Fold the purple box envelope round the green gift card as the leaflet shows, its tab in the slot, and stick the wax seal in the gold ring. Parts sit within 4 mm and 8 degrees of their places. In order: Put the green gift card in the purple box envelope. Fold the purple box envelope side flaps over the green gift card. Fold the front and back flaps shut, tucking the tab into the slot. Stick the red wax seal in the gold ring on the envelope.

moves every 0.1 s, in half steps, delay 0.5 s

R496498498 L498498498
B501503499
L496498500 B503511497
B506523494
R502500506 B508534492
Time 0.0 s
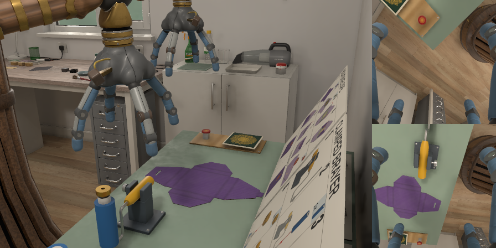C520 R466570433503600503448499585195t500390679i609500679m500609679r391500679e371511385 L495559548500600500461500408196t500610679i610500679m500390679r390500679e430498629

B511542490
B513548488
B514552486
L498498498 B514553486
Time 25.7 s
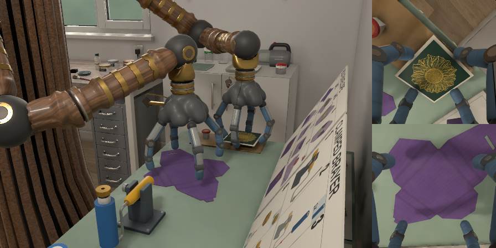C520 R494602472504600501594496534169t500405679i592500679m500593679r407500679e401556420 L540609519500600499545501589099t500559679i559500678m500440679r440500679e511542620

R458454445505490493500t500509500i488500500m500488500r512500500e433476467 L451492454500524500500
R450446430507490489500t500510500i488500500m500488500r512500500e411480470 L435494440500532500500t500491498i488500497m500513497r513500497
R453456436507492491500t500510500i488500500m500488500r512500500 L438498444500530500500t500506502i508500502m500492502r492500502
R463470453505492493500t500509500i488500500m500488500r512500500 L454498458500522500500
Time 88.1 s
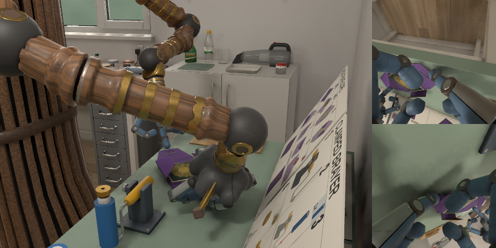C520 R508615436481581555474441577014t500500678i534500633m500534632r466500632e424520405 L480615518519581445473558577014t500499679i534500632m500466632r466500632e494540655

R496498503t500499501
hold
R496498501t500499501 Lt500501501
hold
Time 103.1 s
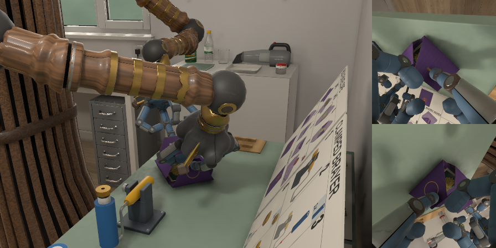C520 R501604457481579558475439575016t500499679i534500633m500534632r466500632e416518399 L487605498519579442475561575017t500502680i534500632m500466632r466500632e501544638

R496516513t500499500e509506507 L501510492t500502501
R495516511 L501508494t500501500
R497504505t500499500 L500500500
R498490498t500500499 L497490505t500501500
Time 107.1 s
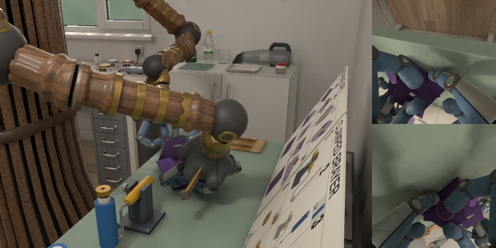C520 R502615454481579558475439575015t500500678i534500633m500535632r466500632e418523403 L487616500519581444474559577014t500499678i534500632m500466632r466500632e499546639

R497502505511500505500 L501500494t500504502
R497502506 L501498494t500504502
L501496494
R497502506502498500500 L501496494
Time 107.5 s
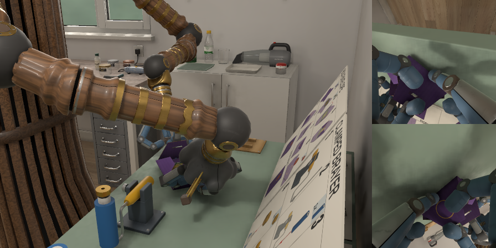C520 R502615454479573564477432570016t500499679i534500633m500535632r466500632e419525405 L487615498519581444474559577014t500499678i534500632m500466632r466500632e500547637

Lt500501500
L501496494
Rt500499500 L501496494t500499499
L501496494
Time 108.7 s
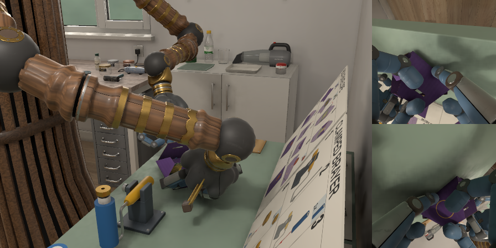C520 R502615454477570568478428566016t500499678i534500633m500535632r466500632e421527407 L488613496519581445474558577022t500507682i534500632m500466632r466500632e501547635

Lt500498499
hold
Lt500501500
Rt500499500 Lt500502501
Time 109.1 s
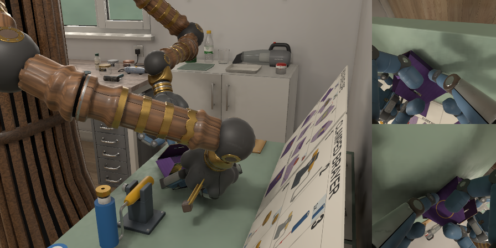C520 R502615454477570568478428566015t500500679i534500633m500535632r466500632e421527407 L488612496519581444474559577013t500498677i534500632m500466632r466500632e501547635

hold
Lt500502502
Rt500500499 L499498496t500503502
hold
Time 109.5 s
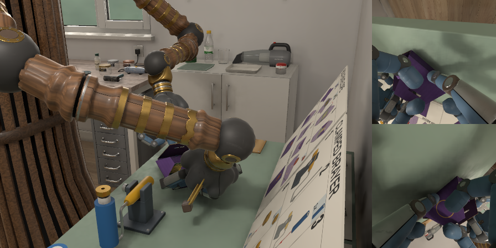C520 R502615454477570568478428566015t500500679i534500633m500535632r466500632e421527407 L488612496519581444474559577012t500497677i534500632m500466632r466500632e501547635

Rt500501500 L499498496
Rt500502500 L499498496t500503501
L501498494
Rt500501500 L501498494t500502501
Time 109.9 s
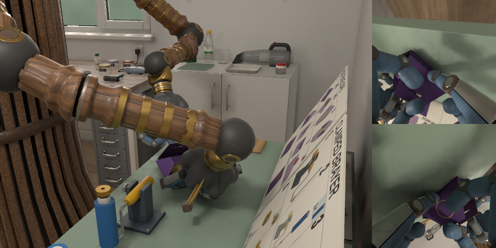C520 R502615454477570568478428566015t500499679i534500633m500535632r466500632e421527407 L488612495519581444474559577013t500498678i534500632m500466632r466500632e501547635

L501498494
Rt500499500 L501496492
Rt500502498 L501496490
Rt500501499
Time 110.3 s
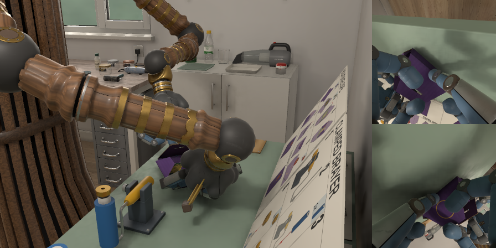C520 R502615454477570568478428566015t500500679i534500633m500535632r466500632e421527407 L488611495519581444474559577015t500500678i534500632m500466632r466500632e501546634

Rt500500499
Rt500499500 L500500500
hold
Rt500501500
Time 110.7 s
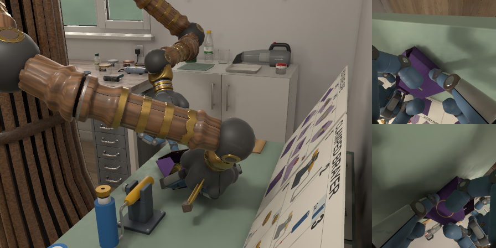C520 R502615454477570568478428566015t500500679i534500633m500535632r466500632e421527407 L489610493519581444474559577016t500501679i534500632m500466632r466500632e502547633

hold
R497500505496500499500 L498502502498500498500
R497498505490500497500 L497506505494500499500
R497496505485500496500t500499501 L497508506492500499500t500501500
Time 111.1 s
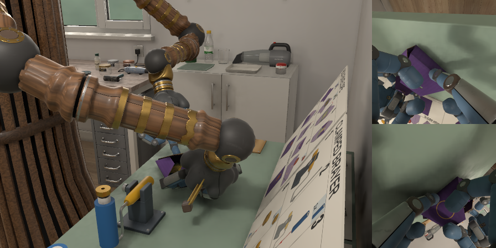C520 R502615454477570568478428566015t500500678i534500633m500535632r466500632e421527407 L489610493519581444474559577016t500501679i534500632m500466632r466500632e502547633

R499496504483500494500 L497510506494500497500t500501501
R498498502487500496500 L497512505494500497500
R498500502494500497500 L498514500494500497500t500503502
L500516500492500497500
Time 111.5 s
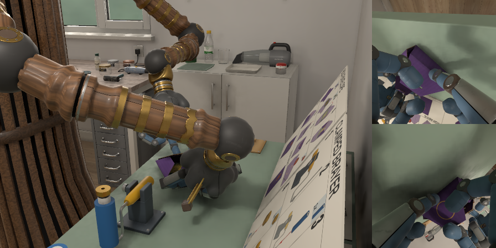C520 R502616454478572566477431568014t500501678i534500633m500535632r466500632e420526406 L489611493519580443474560575015t500500678i534500632m500466632r466500632e501547634

Rt500498501 L500512498492500497500t500504502
L498510498490500497500t500502501
R497498505t500497501 L498508498487500496500
Rt500497501 L500508500489500495500
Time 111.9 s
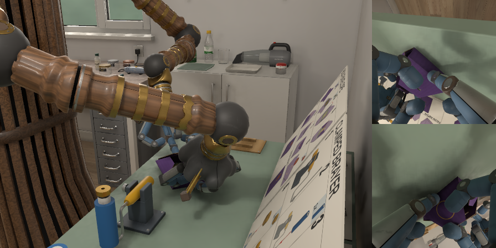C520 R502615455480578559475438574014t500501678i534500633m500535632r466500632e418523403 L488613494521576439476565572014t500499679i534500632m500466632r466500632e497549638

Rt500497501 L500506498490500497500t500501500
R497500505 L499504494
L501502494498500498500
R497500505502500502500 L501500494
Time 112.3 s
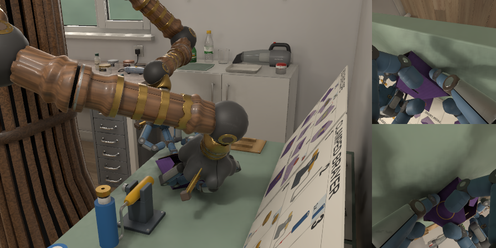C520 R502615455480579559475438574014t500501678i534500633m500535632r466500632e418523403 L488615494523571433477571567016t500501679i534500632m500466632r466500632e492551642

R497498506506500501500t500500501 L501502494
R497498506 L501502494
Rt500501499
R497500506t500499500
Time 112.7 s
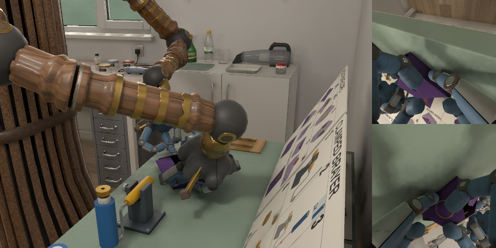C520 R502615455480579558475438575016t500499679i534500633m500535632r466500632e418523403 L489616493524567430479574563015t500500678i534500632m500466632r466500632e489553644

hold
Rt500503498 Lt500502502
R495500507502500502500t500504498
R495500507506500503500
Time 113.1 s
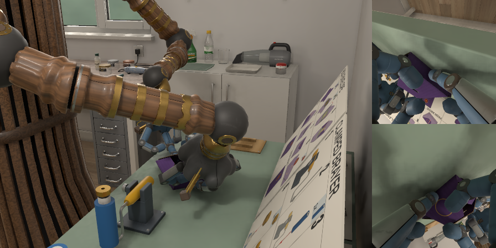C520 R502614455480577560475437573017t500498680i534500633m500535632r466500632e418524403 L489616493524567430479574564015t500500678i534500632m500466632r466500632e489553644

R497498506511500505500t500505497 Lt500503502
R497496506508500503500t500506497e512504511 Lt500504502
R495494509t500507496
R493494511t500507496
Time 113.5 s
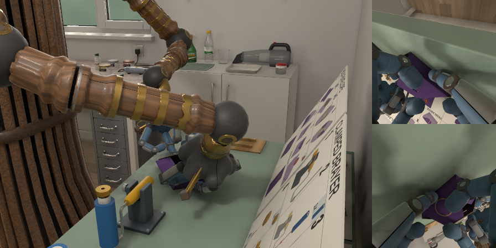C520 R502614455480577561476436573018t500496680i534500633m500535632r466500632e418524403 L489616493524567430479574563014t500499679i534500632m500466632r466500632e489553644

R493494511t500508496 Lt500504502
Rt500508496 Lt500506502
R496496513t500508496
R494496513 Lt500504501
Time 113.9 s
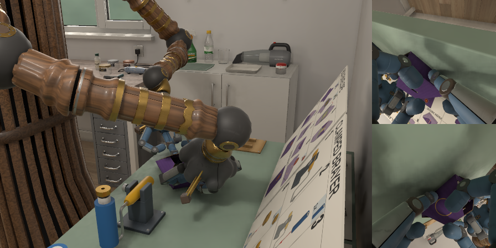C520 R502613455479574564477433570018t500497680i534500633m500535632r466500632e419524404 L489616493524567430479574563014t500499679i534500632m500466632r466500632e489553644

R494496513
Rt500502499
R497498506 Lt500503501
Lt500502501
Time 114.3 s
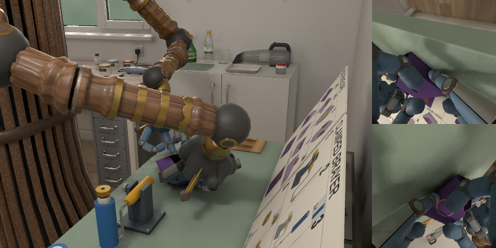C520 R502612455479574564477433570012t500502678i534500633m500535632r466500632e418524403 L489615493524567430479574563015t500500679i534500632m500466632r466500632e489553644

Rt500496502
Rt500495502 Lt500505503
Rt500494503 Lt500504503
hold
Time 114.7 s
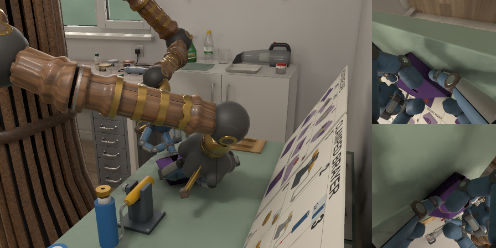C520 R501612457479574564477432570008t500507675i534500633m500535632r466500632e418524403 L489616493524567430479574563015t500500678i534500632m500466632r466500632e489553644

Rt500494503 Lt500502501
Rt500493504 Lt500503502
Rt500493504
hold
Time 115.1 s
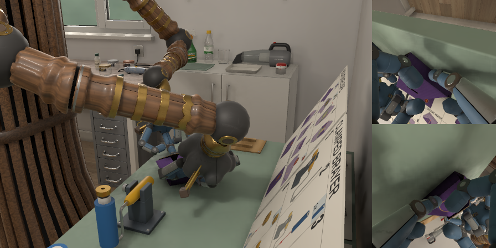C520 R501611457479573564477432570010t500505675i534500633m500535632r466500632e418524403 L489616493524567429479574563015t500500678i534500632m500466632r466500632e489553644

R496502503t500493504 Lt500504502
Rt500492505
Rt500491505
Rt500490505 L500500498502500502500
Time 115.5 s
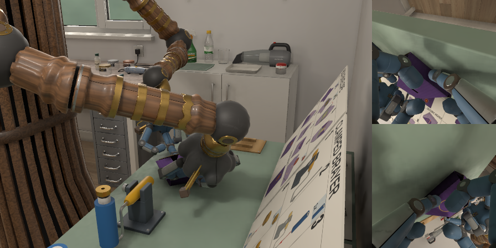C520 R501611457479573564477432570011t500504676i534500633m500535632r466500632e418524403 L489616493524567429479574563015t500499679i534500632m500466632r466500632e489553644

R496504503500498498500t500490505 L500498498509496505500
R496504503502498498500t500490506 L500498498515494508500t500504502
R495504505502500498500 L500496498519492509500
R495504505t500490505 L500496498520492511500
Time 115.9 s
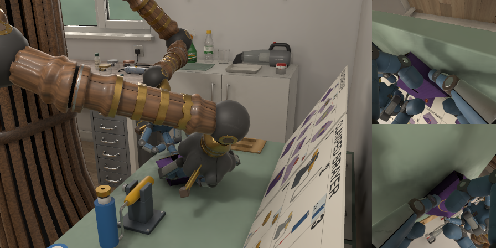C520 R501611457479573565477432570012t500503677i534500633m500535632r466500632e418524403 L489616493524567429479574563015t500500679i534500632m500466632r466500632e489553644

R495504507501500496500 L497496496522490513500
R495504507501500494500t500491504 L499494496526488517500
R495502509501500494500t500495502 L499494496529486518500
R495502507503500495500t500498501 L499496496527486519500t500503501
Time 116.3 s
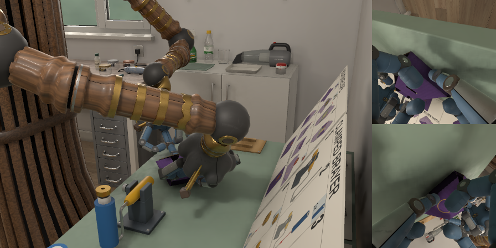C520 R501611456479573565476432569014t500500679i534500633m500535632r466500632e417524403 L489615493523574437472567569015t500500679i534500632m500466632r466500632e493552639

R497500505503500495500 L499496496527486521500e525502432
R497500505503500494500 L501496496527488521500t500502501
R497500505503500494500t500502499 L501496496527488523500
R497500505501500496500t500504498e500500500 L499496496523490521500
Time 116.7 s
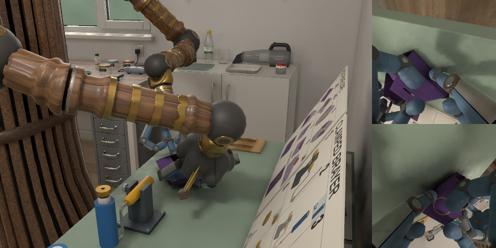C520 R501611456482574565473433569022t500493682i534500633m500535632r466500632e415525402 L489615493518587453459550577016t500501679i534500632m500466632r466500632e498553627

Rt500505497 L498498498514494510500t500501500
Rt500505497 L498498500505498503500t500499500
Rt500505498
R498498502t500503499
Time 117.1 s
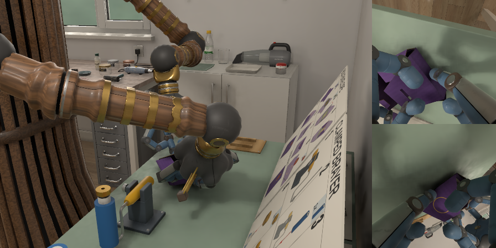C520 R501611456485573567471432567022t500493682i534500633m500535632r466500632e412526401 L489614493507596473445527579017t500502680i534500632m500466632r466500632e502553614

Rt500503499 Lt500498499
Lt500499499
Rt500502499
Lt500498498
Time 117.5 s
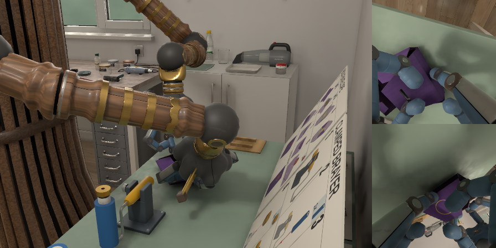C520 R501611457486573567470432567016t500499679i534500633m500535632r466500632e412526401 L489614492502598478442519579018t500503680i534500632m500466632r466500632e503553610

Lt500497498
Lt500496498
Rt500500499
hold
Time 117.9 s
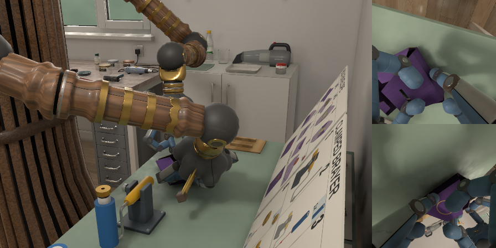C520 R501611456486573567470432567014t500501679i534500633m500535632r466500632e412526401 L489614492502598478442519579018t500502680i534500632m500466632r466500632e503553610

hold
hold
R498498502501500496500t500502499 L502498500509496509500t500498499
R496498503501500494500 L504498497521490519500
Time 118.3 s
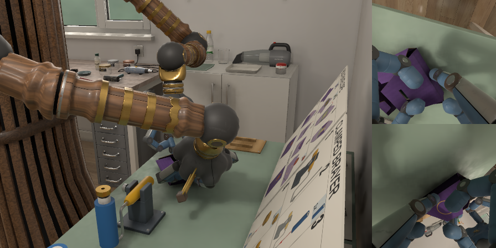C520 R501611456486573567470432567014t500501678i534500633m500535632r466500632e412526401 L489614492502598478442519579016t500501679i534500632m500466632r466500632e503553610

R496500503501500494500 L501498496524490525500
R498500502501500496500 L501496496524490525500t500498499
R498498502503500495500t500501500 L503498495524490525500
R498498502501500494500 L504498497522490525500
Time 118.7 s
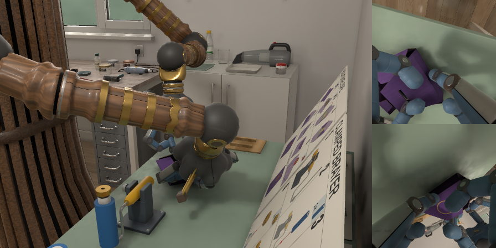C520 R501611457487573567469432567014t500500678i534500633m500535632r466500632e412526401 L489614493500598481441515579015t500500679i534500632m500466632r466500632e504553609

Rt500500501 L500498500512494516500
Rt500499501 L498498500
hold
hold
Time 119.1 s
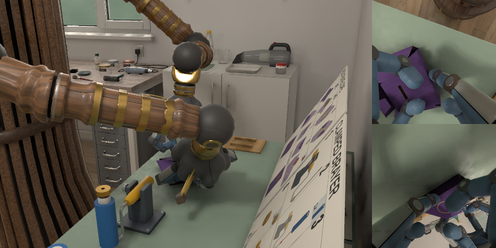C520 R501611457489572568467433566013t500502677i534500633m500535632r466500632e409527400 L489614492482598498434489575015t500500679i534500632m500466632r466500632e506552597

R497498506t500498501
R497496508
R495494509t500498501
R495496509t500498501
